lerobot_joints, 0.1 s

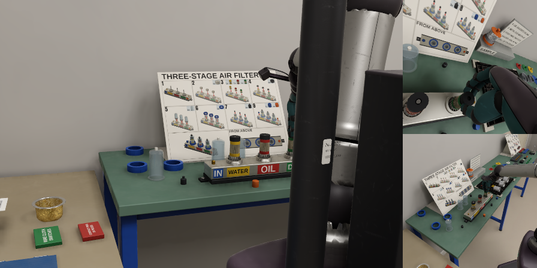R joints 61 15 40 100 -28 35 30, 511 -239 121, -1 2 -100, 80 -61 -2, 19, tips 15 30 124, 23 64 125, 6 64 125, -10 42 56, -22 42 51. Torso joints 584. Base. Camera -508 519 409, 88 -41 -23, -41 -91 2
{"j1.pos": 61.1, "j2.pos": 15.1, "j3.pos": 39.5, "j4.pos": 99.8, "j5.pos": -28.2, "j6.pos": 35.4, "j7.pos": 30.1, "grip.pos": 20, "thumb_x.pos": 14.7, "thumb_y.pos": 30.2, "thumb_z.pos": 123.8, "index_x.pos": 23.4, "index_y.pos": 63.9, "index_z.pos": 125.0, "middle_x.pos": 6.3, "middle_y.pos": 64.1, "middle_z.pos": 124.7, "ring_x.pos": -9.9, "ring_y.pos": 42.1, "ring_z.pos": 56.4, "little_x.pos": -22.0, "little_y.pos": 41.8, "little_z.pos": 51.1, "t1.pos": 583.8, "forward.pos": 0.0, "left.pos": 0.0, "turn_left.pos": 0.0}

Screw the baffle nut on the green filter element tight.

{"j1.pos": 42.8, "j2.pos": 16.5, "j3.pos": 27.9, "j4.pos": 96.5, "j5.pos": -46.1, "j6.pos": 51.8, "j7.pos": 72.8, "grip.pos": 4, "thumb_x.pos": 19.9, "thumb_y.pos": 65.4, "thumb_z.pos": 107.7, "index_x.pos": 21.0, "index_y.pos": 46.0, "index_z.pos": 118.8, "middle_x.pos": 5.5, "middle_y.pos": 46.1, "middle_z.pos": 116.5, "ring_x.pos": -10.1, "ring_y.pos": 41.4, "ring_z.pos": 56.6, "little_x.pos": -21.6, "little_y.pos": 41.8, "little_z.pos": 51.1, "t1.pos": 583.8, "forward.pos": 0.0, "left.pos": -0.2, "turn_left.pos": 0.0}
